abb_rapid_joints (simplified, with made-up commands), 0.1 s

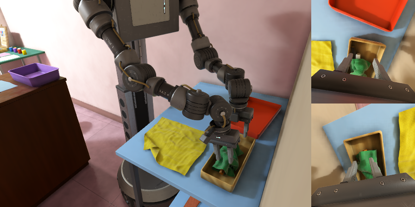R joints 40 -3 -26 44 -32 -67 -49, 639 -82 77, 20 5 -98, -95 -23 -21, 36. L joints 30 -5 -20 59 -26 -84 -31, 580 92 74, 10 2 -99, 97 23 10, 60. Torso joints 923. Base. Camera 920 -577 623, -71 51 -49, 61 79 -7
T_ROB_R: MoveAbsJ [40.2,-3.4,-25.7,44.4,-32.0,-67.0,-48.8], v10, fine, tool0;
T_ROB_R: g_MoveTo 35.8;
T_ROB_L: MoveAbsJ [30.4,-5.0,-19.7,59.4,-25.8,-84.1,-30.9], v10, fine, tool0;
T_ROB_L: g_MoveTo 60.0;
Set_torso [922.5];
Set_base [0.0,0.0,0.0];

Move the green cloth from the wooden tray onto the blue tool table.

T_ROB_R: MoveAbsJ [40.3,-3.4,-25.7,44.2,-31.9,-66.9,-48.9], v10, fine, tool0;
T_ROB_L: MoveAbsJ [30.4,-5.1,-19.7,59.3,-25.8,-84.1,-30.9], v10, fine, tool0;
Set_base [0.1,0.0,0.0];
